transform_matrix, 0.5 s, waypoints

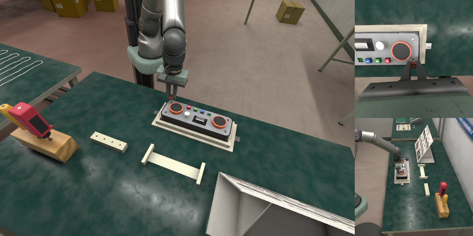R 494 -120 95, 0 0 -100, -74 -67 0, 14. Base. Camera 933 -393 550, -53 38 -76, 52 85 6
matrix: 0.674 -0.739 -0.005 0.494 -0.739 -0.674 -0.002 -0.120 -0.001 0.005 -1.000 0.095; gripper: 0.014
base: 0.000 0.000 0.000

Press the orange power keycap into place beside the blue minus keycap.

matrix: 0.625 -0.780 0.002 0.591 -0.780 -0.625 0.001 -0.048 0.000 -0.003 -1.000 0.099; gripper: 0.000
